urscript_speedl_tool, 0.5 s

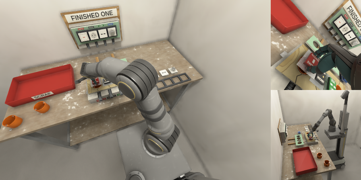R -264 536 451, 0 100 1, -34 -1 94, 38, tips 13 14 105, 20 64 105, 5 64 105. Base. Camera 641, 0 82 57, 100 0 0

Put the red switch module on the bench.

speedl(in_tool([-0.181, 0.034, -0.035, 0.01, 0.00, 0.00]), a=5)
rq_move(183)
set_thumb([-0.001, -0.012, 0.005])
set_index([0.001, 0.007, 0.002])
set_middle([0.001, 0.006, 0.002])
set_base([0.000, 0.000, 0.000])
